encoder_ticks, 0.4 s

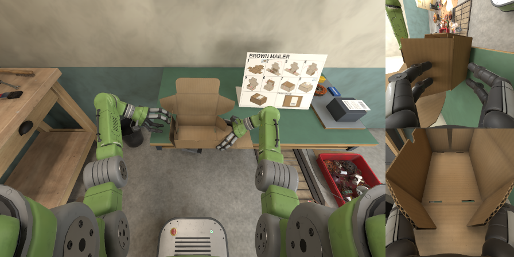R joints 16 5 58 23 93 -124 29, 547 -135 22, 1 79 -62, 100 -1 1, 126, tips 19 -79 145, 18 88 140, -18 81 142, -18 -74 145. L joints 17 7 59 31 111 -139 -40, 554 136 111, 0 -84 -54, 0 54 -84, 69, tips 18 43 146, 18 -42 145, -18 -43 145, -18 43 145. Torso joints 662. Base. Head 0 54. Camera 106 0 698, 58 0 -81, 0 -100 0
2233,2101,2707,2315,3109,643,2382,126,19,-79,145,18,88,140,-18,81,142,-18,-74,145,2247,2125,2725,2400,3312,461,1596,69,18,43,146,18,-42,145,-18,-43,145,-18,43,145,662,0,0,2048,2047,2666

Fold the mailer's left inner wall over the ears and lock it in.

2231,2105,2703,2311,3106,642,2384,126,19,-77,146,18,83,143,-18,71,146,-18,-64,148,2183,2087,2725,2453,3258,542,1587,70,18,43,145,18,-43,145,-18,-42,145,-18,42,145,662,0,0,2048,2047,2666
